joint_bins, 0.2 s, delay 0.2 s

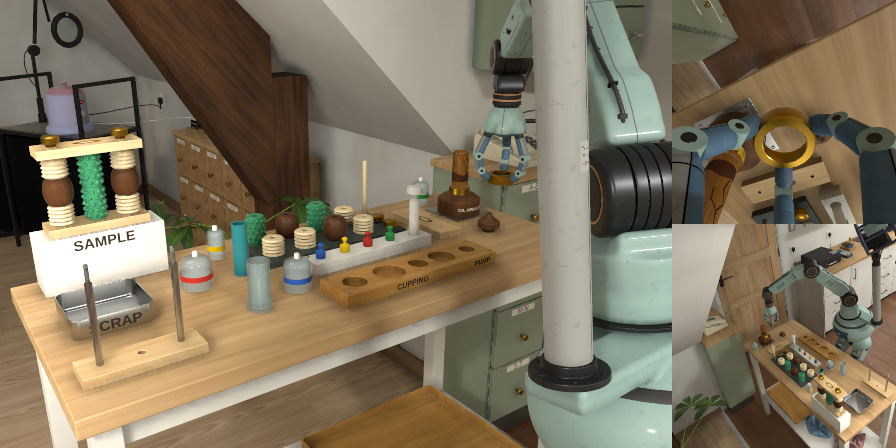R joints 33 31 82 6 60 -160, 462 -305 112, 0 0 -100, -56 83 0, 50, tips 0 -32 145, 29 17 146, -29 17 146. Torso joints 256. Base. Camera -491 788 482, 78 -53 -33, -56 -83 -1

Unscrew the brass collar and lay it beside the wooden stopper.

127 135 133 128 114 135 63 128 128 128 128 128 128 128 128 128 128 128 128 128
